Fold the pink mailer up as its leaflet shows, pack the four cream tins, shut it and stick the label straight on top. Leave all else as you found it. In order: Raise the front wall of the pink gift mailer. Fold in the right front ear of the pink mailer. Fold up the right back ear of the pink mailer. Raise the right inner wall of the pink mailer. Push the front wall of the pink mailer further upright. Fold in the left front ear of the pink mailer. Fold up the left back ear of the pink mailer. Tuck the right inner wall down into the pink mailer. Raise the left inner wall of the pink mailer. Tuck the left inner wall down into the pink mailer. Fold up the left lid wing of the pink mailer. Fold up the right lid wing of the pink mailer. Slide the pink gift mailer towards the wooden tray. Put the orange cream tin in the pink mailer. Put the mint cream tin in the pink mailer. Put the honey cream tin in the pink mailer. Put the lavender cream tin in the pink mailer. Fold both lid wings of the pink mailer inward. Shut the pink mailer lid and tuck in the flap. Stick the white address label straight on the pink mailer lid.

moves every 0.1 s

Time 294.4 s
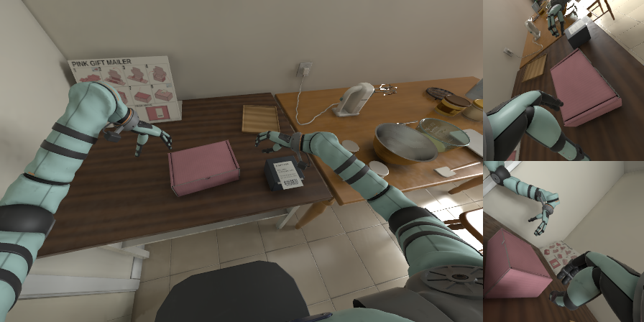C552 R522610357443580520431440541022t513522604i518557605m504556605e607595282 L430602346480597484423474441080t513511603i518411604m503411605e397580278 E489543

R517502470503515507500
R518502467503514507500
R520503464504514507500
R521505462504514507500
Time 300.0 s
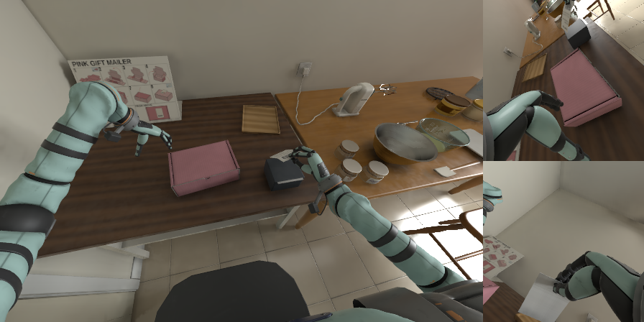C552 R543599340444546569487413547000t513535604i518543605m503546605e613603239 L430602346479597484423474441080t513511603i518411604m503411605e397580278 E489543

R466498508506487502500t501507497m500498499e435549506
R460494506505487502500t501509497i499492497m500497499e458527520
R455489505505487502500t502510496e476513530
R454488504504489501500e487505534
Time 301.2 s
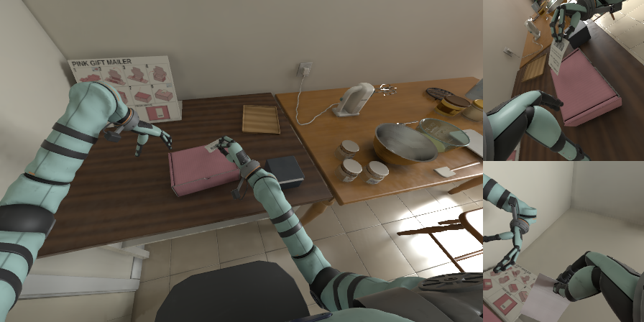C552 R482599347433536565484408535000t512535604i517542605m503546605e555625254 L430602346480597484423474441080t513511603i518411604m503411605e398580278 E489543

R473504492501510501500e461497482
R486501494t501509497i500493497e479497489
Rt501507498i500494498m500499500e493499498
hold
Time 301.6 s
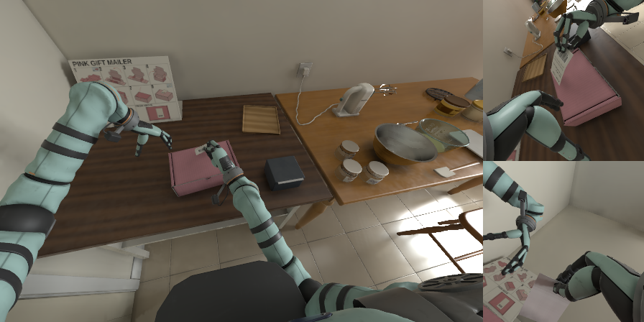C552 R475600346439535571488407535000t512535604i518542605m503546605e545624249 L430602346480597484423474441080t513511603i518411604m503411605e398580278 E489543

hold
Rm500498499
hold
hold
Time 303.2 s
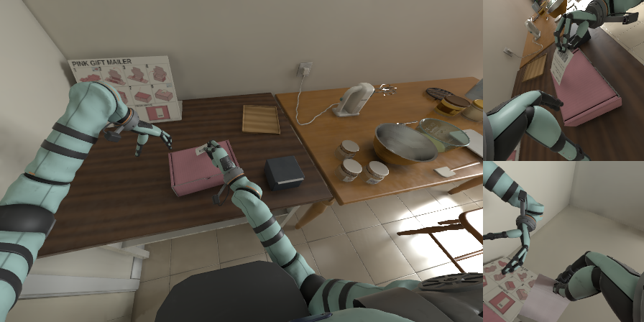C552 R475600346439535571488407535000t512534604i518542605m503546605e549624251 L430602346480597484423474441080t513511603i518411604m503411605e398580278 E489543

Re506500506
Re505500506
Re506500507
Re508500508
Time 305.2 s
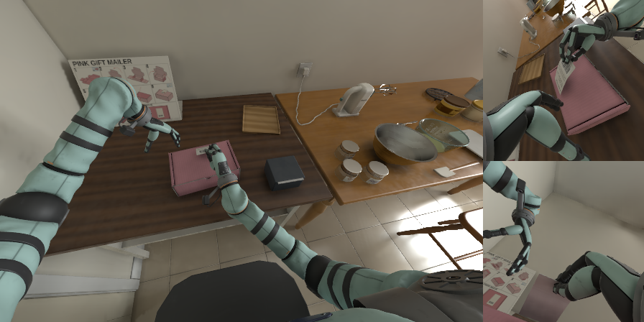C552 R474606348444531577508410542000t512534604i518542605m503546605e556623261 L438603351476595482423470444080t513511603i518411604m503411605e403578283 E489543

R503509500500499501500e508498509 L532502516498503504500
R503513495501500501500e508499504 L528503512499502503500
R503516490502500500500 L526505509
R503518489 L523510507
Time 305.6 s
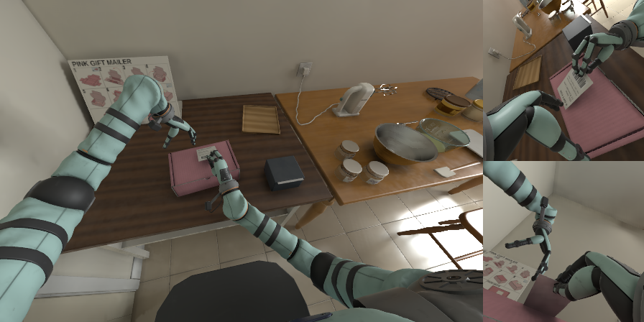C552 R475613346443529577509409541000t512534604i518542605m503546605e559623262 L450605356472594480422466447080t513511603i518411604m503411605e414576290 E489543

R503518491501500500500 L521516505
R502517494501500500500 L518520503
R501514497501500500500 L515521502
R500508498 L510519501
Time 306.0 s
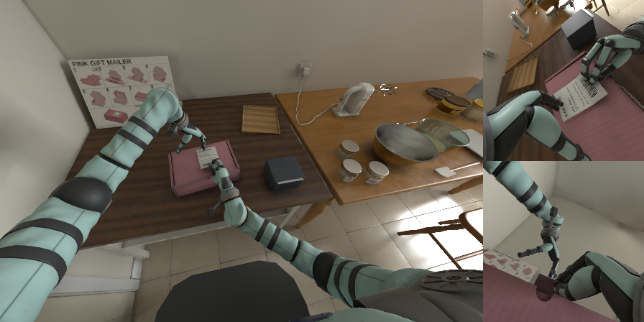C552 R476620344443528577509408539000t512534604i518542605m503546605e561623263 L457615358472594480422466447080t513511603i518411604m503411605e420579291 E489543

L505515499
R500499499500500500500 L502508497
Rt502509496i499493497m501497498 L502505493500501501500
Rt502510496i499492497 L503505487m501498501
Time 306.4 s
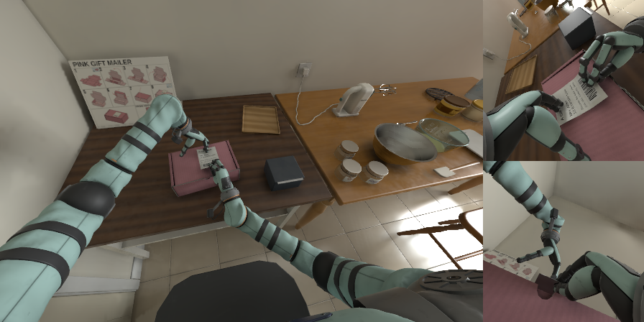C551 R476620344443528577509408539000t512535604i517542606m503546605e561623263 L459618357472594482422467447080t513511603i518411604m501413604e421582291 E489543

L505505480m502497501
Rt502510496i500491496 L506505477498500501500
L505506479m504496501
L503506486
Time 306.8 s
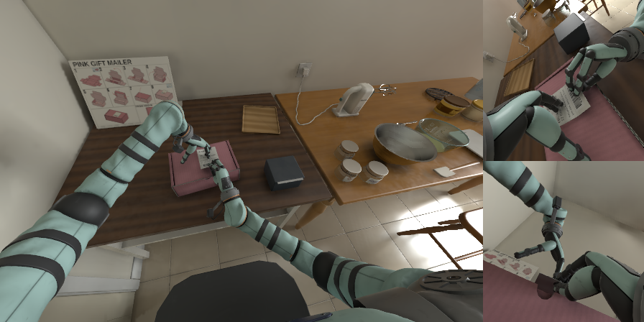C551 R476620344443528577509409539000t513535604i519542605m504546604e561623263 L461618350473595483422468445080t513511603i517411604m500411604e417586287 E489543

hold
hold
Lm506497502
Lm506497502
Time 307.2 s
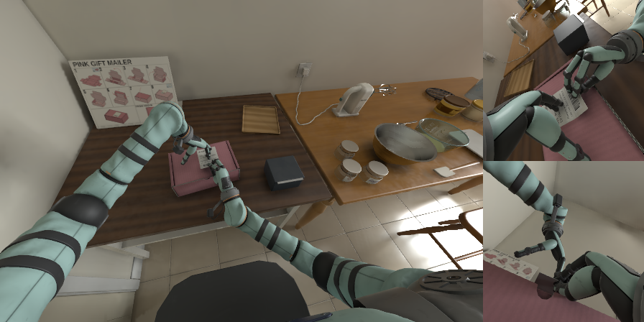C551 R476620344443528577509409540000t513535604i519542605m504546604e561623263 L462618350474595483422469446080t513511603i518411604m502411605e417587287 E489543

Lm506497502
hold
hold
hold
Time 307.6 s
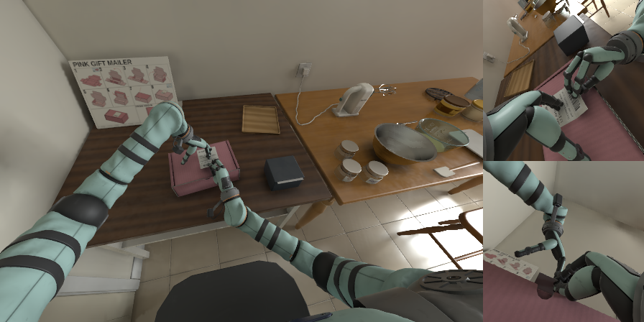C551 R476620345443528577509409540000t513535604i519542605m504546604e561623263 L462617350474595483422469446080t513511603i518411604m505411606e417586287 E489543

hold
Lm502496500
hold
Lm501496500
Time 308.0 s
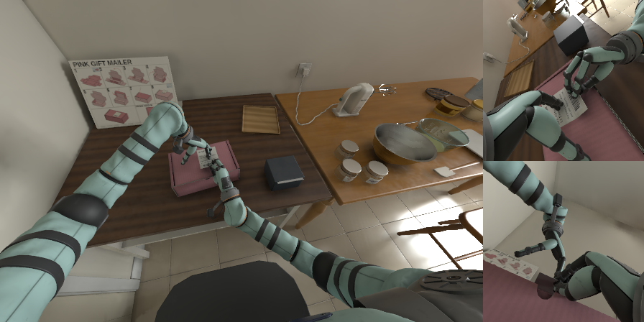C551 R476620345443528577509409540000t513535604i519542605m504546604e561623263 L462617350474595483422469446080t513511603i518411604m506411605e417586287 E489543

hold
Lm500496500
hold
Lm499496500
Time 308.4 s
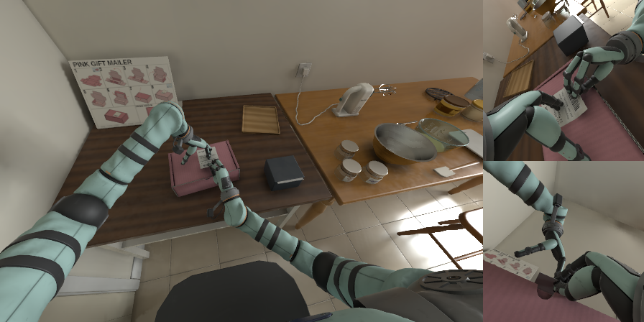C551 R476620345443528577509409540000t513535604i519542605m504546604e561623263 L462618349474595483422469446080t513511603i518411604m505411605e417586287 E489543

hold
Lm499495500
Rt502509497m500498499 L498506498
R501498500t501504499i499497499m500499500 Lm499495501
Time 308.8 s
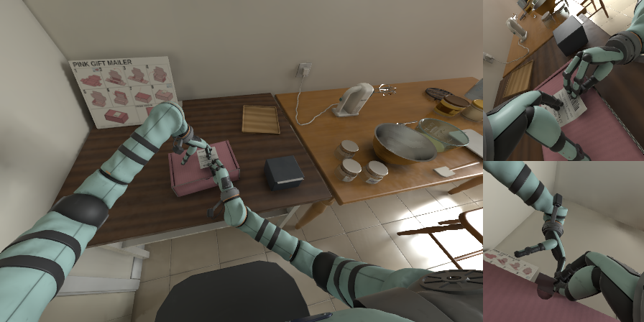C551 R476620345443528577509409540000t513535604i519542605m504546604e561623264 L462618349474595483422469446080t513511603i518411604m505411605e417586287 E489543

R501497500t500499500i500501500m500501500
R501496500t500499500 Lm498495501
R501495499t500498500i500502500m500502500
R502495499t500499499i500503500m500503500 Lm498495500
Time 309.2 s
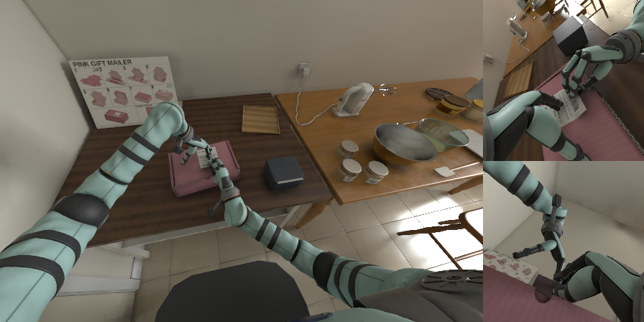C551 R476619345443528577509408539002t513531605i519544605m504547605e561623263 L462617349474595483421469446080t513511603i518411604m504411606e417586287 E489543

R502495499t500497499i501506500m500505500
R501496498t500495499i500509500m500506500
R501498497t500496499i499508500 Lm498494500
R502499497t501497499
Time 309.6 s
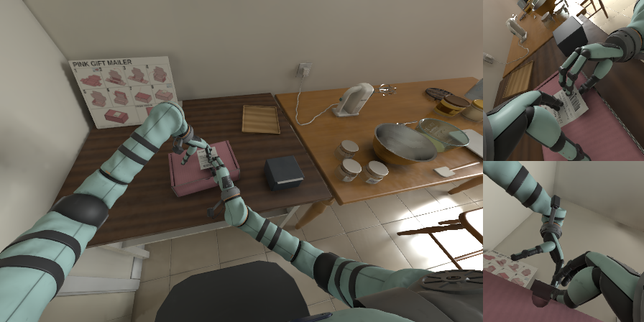C551 R476618344443528577509408539016t512524605i519552605m504553605e562623263 L462617349474595483421469447080t513511603i518411604m504411605e417586287 E489543

R502499497m500501501 Lm497494500
R502499496i499501500
R502500496
R502500495 Lm497494499
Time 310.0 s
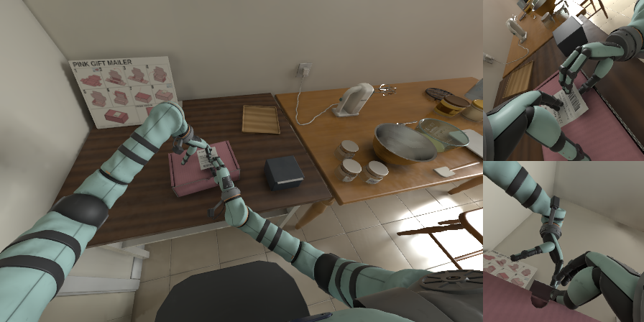C551 R477618344443528577509408539017t512524604i518554605m504554606e562623263 L462618349474595483421469447080t513511603i518411604m504411605e417586287 E489543

Rt501500500
R502500496
R502499495t502500500
R502499495
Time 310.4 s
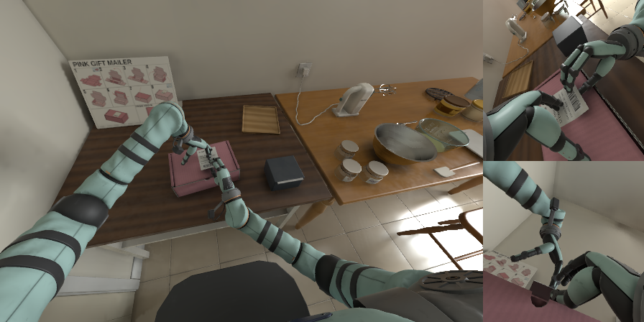C551 R477618343443528577509409539017t512524604i518554605m504554606e563624262 L462618349474595483421469447080t513511603i518411604m504411605e417586287 E489543

Lm496493500
R502499496
R502500496
R501500497
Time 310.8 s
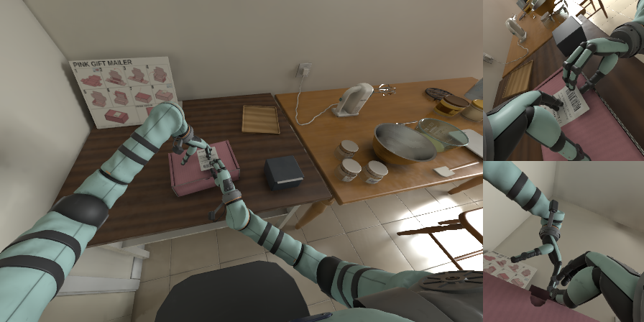C551 R477618342443528577509408539016t514525604i518554605m504554606e563624261 L462618349474595483421469447080t513511603i518411604m503410605e417587287 E489543

R501499497t499499500
R501498496 Lm498494500
R502498494
R502499495t499500501
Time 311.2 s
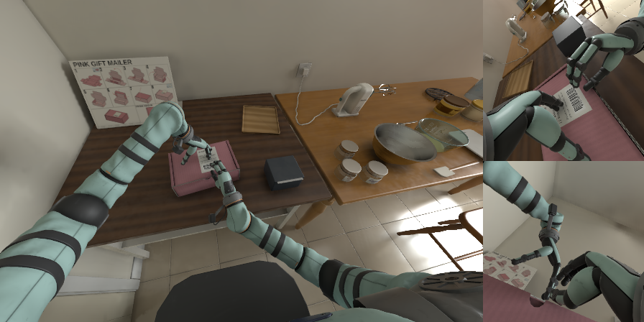C551 R478618339443528577509408539017t513524604i518554605m504554606e564624259 L462618349474595483421469447080t513511603i518411604m503410605e417586287 E489543

R501499498
hold
Rt500501500
hold
Lm498494501
hold
R499500501
Lm499493500
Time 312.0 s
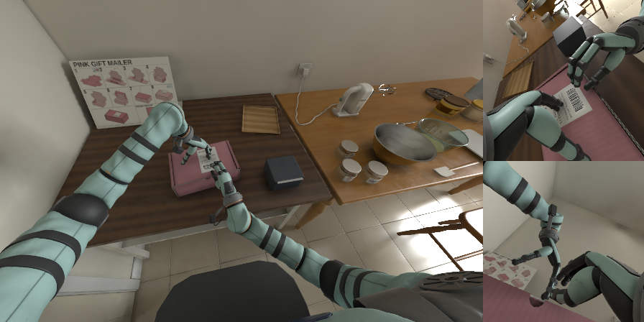C551 R478618339443528577509408539016t513525605i518554605m504554606e564624259 L462617349474595483421469447080t513511603i518411604m503411606e417586287 E489543

R499500501
Lm499493499
hold
R507497501500498500500t500496500i500504500m500504500 L498507497
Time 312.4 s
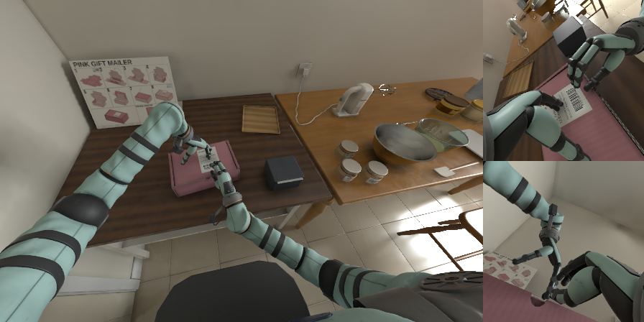C551 R478618339443528577509408539016t513525605i518554605m504554606e564624259 L462617349474595483421469446080t513511603i518411604m503410606e417586287 E489543

R524492502499492499500t500490500i500509500m500510500 L499506493
R539487503498487498500t500485500i500515500m500515500 L502506487m499494499
R546484504498486498500t500482500i500517500m500517500 L506506479
R547482503498486496500t500481500i500518500m500518500 L508506473m502498500e496510491
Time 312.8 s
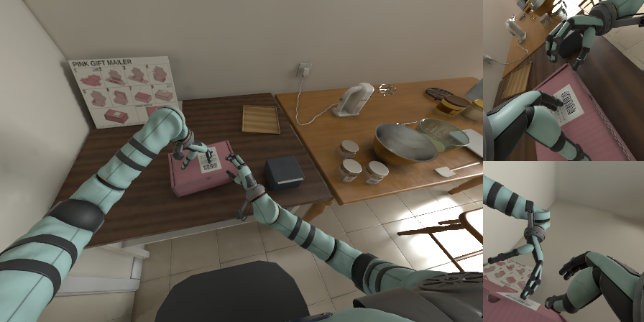C551 R495613340431532565498410543048t513509605i518570606m504570606e584619262 L464618343473595484422469446080t513511603i518411604m498404604e415588284 E489543

R545480503498486493500i500513500m500513500 L507505473m504500501e497510492
R538481506497489491500i500508500 L505505478m505503502
R525487510498495488500 L503504487m506505502
R515493512499498487500 L500501493m507506503
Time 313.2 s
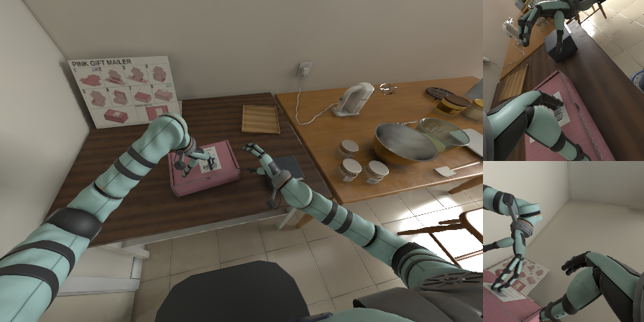C552 R509607343429546554478413545069t513498605i518580606m504580606e604607266 L466617336473595483422468446080t513511603i518411604m499404604e412591281 E489543

R513495513497498490500 L499493495m507507503
R512497512496498494500 L498485497m506507502
R507498506 L496479497499499500500m502503500
L493478495m499501499
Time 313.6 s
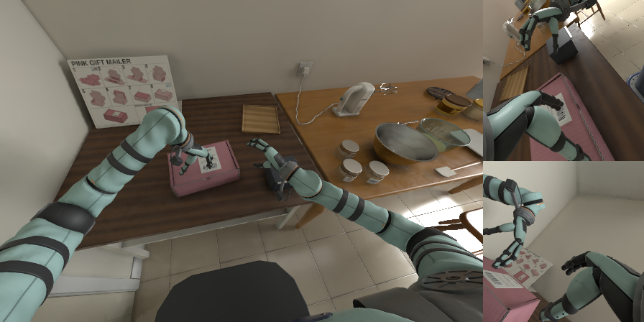C552 R513607346432553550470417547069t513498605i518581606m504580606e610598272 L465611334473594481423467446080t513511603i518411604m506411606e411587282 E489543

L488478494501498499500m498499499
R499498499 L483479494501497497500
L478479493502497497500e482495491
L474479491503496496500
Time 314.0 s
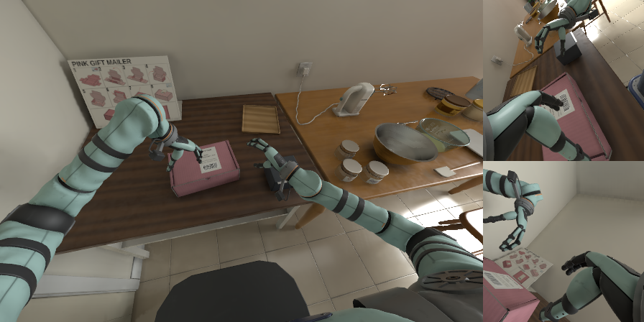C552 R513607347432553550470417547069t513498605i518581606m504580606e610598272 L457602332477596483424472442080t513511603i518411604m504410605e403583281 E489543

L470479489503495496500
L466479488503494495500
L462479488504494495500e473496476
L467482489504495496500e479498478
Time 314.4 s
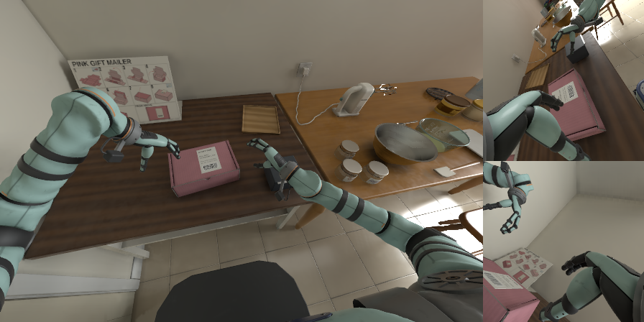C552 R514607347432553550470417547069t513498605i518581606m504580606e611598272 L442594328486598488428481434080t513511603i518411604m504410605e391581271 E489543

L482490493502497498500
hold
hold
hold
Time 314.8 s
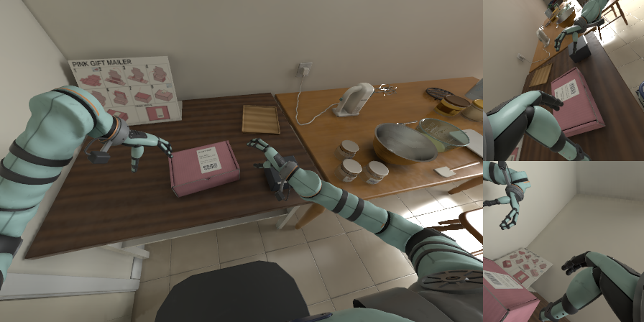C552 R513607347432553550470417547069t513498605i518581606m504580606e610598272 L440592327487598488428483432080t513511603i518411604m504410605e388581268 E489543

hold
hold
R500498497
R500498497
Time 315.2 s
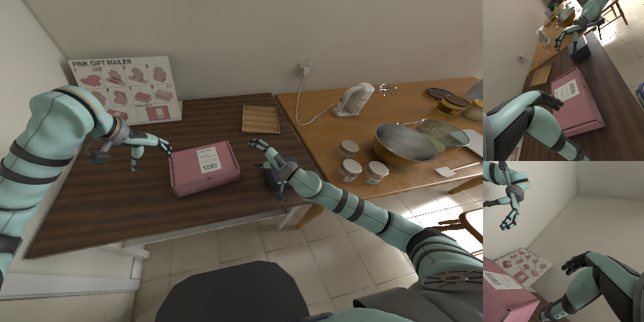C552 R514607346432553550470417547069t513498605i518581606m504580606e611598272 L440592327487598488428483432080t513511603i518411604m504410605e388581268 E489543

hold
hold
hold
hold
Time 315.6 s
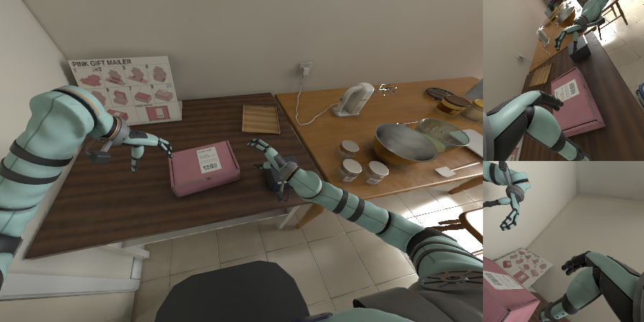C552 R514607346432553550470417547069t513498605i518581606m504580606e611598272 L440592327487598488428482432080t513511603i518411604m504410605e388581268 E489543

hold
hold
hold
